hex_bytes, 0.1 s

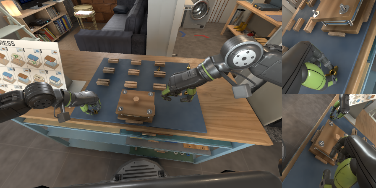R 128 336 238, 0 100 1, -99 0 12, 17, tips 17 24 106, 17 70 108, 6 43 74, -10 41 66, -22 39 59. L -215 457 267, 2 100 0, -73 1 -69, 5, tips 15 -30 125, 17 -56 125, 7 -44 66, -10 -41 58, -21 -41 53. Base. Head -4 51. Camera 481, 0 78 63, 100 0 0

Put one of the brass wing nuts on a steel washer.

7FB800802800800800D0C8008008008008008008008008008008008008008008008117EA7BB8067F982CFFF8008008008008008008007FF7E98008008007FE7F77F2800800800800800
